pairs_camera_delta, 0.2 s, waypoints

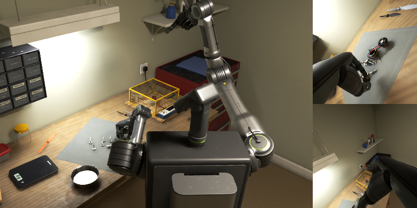R 81 -387 1568, -68 43 59, 36 -50 79, 83, tips 18 -13 147, 18 124 148, 7 52 88, -12 48 79, -25 46 71. L -198 215 1917, -18 94 27, 78 31 -55, 10, tips 18 -37 148, 19 -75 149, 8 -54 75, -12 -51 67, -26 -50 60. Camera 2075, 4 -87 -50

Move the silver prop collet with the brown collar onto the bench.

R: position x=+0 y=+0 z=+0 rotation rx=+0.1 ry=+0.0 rz=+0.0 grip=-1 thumb thumb_x=+0 thumb_y=+0 thumb_z=+0 index index_x=+1 index_y=+0 index_z=+1 middle middle_x=+0 middle_y=+0 middle_z=+1 ring ring_x=+0 ring_y=+0 ring_z=+0 little little_x=+0 little_y=+0 little_z=+0 | L: position x=+28 y=-11 z=+6 rotation rx=+9.0 ry=+7.1 rz=-6.7 grip=-10 thumb thumb_x=+1 thumb_y=-12 thumb_z=-4 index index_x=+2 index_y=+12 index_z=-4 middle middle_x=+0 middle_y=+1 middle_z=+1 ring ring_x=+0 ring_y=+0 ring_z=+0 little little_x=+1 little_y=+1 little_z=+1
